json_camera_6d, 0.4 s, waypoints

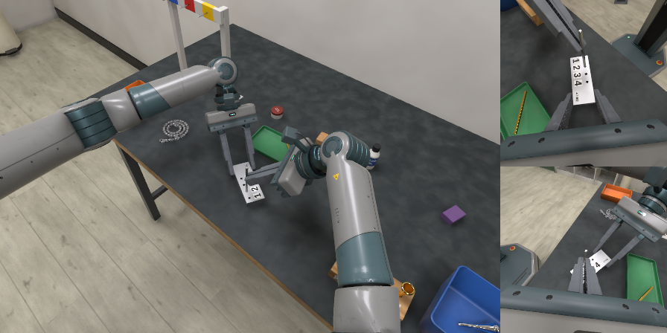R 5 30 750, -65 20 74, 43 -70 57, 3. L -23 2 855, 19 94 29, -94 26 -22, 50. Camera 1466, 1 -63 -78
{"right": {"position": [0.005, 0.030, 0.750], "rotation": [-0.631, -0.685, -0.363, 0.431, -0.699, 0.571], "gripper": 0.003}, "left": {"position": [-0.023, 0.002, 0.855], "rotation": [0.277, 0.236, -0.931, -0.942, 0.258, -0.215], "gripper": 0.050}}

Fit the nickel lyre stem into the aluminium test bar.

{"right": {"position": [0.005, 0.032, 0.753], "rotation": [-0.631, -0.686, -0.363, 0.431, -0.699, 0.571], "gripper": 0.000}, "left": {"position": [-0.023, 0.003, 0.856], "rotation": [0.279, 0.236, -0.931, -0.942, 0.257, -0.217], "gripper": 0.040}}
